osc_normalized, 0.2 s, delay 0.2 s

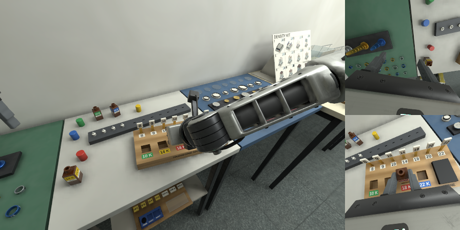R 447 -38 911, 70 17 -69, 25 -97 1, 29. L 402 439 1002, 0 0 -100, 0 -100 0, 85. Base. Camera 126 -3 1239, 78 -3 -63, -4 -100 0

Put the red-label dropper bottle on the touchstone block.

[0.003, -0.001, -0.015, 0.000, 0.000, 0.000, 0.54, 0.000, 0.000, 0.000, 0.000, 0.000, 0.000, -0.55, 0.000, 0.000, 0.000]
